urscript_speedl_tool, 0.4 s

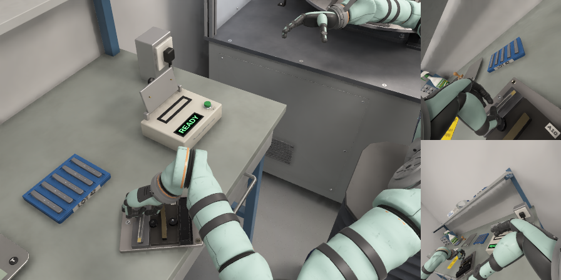R 236 477 856, -43 17 -89, -90 3 44, 81, tips 13 -10 103, 18 89 104, 3 90 105. L -150 697 467, -7 100 1, 100 7 7, 1, tips 15 -29 90, 15 -50 91, 5 -37 62. Camera 743, 0 70 71, 100 0 0

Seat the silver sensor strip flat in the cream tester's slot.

speedl(in_tool([0.000, 0.000, 0.000, 0.00, 0.00, 0.00]), a=5) # right
rq_move(0) # right
set_thumb([0.000, 0.000, 0.000]) # right
set_index([0.000, 0.000, 0.000]) # right
set_middle([0.000, 0.000, 0.000]) # right
speedl(in_tool([-0.003, 0.002, 0.024, -0.09, -0.03, -0.01]), a=5) # left
rq_move(251) # left
set_thumb([0.000, 0.000, 0.000]) # left
set_index([0.000, 0.000, 0.000]) # left
set_middle([0.000, 0.000, 0.000]) # left
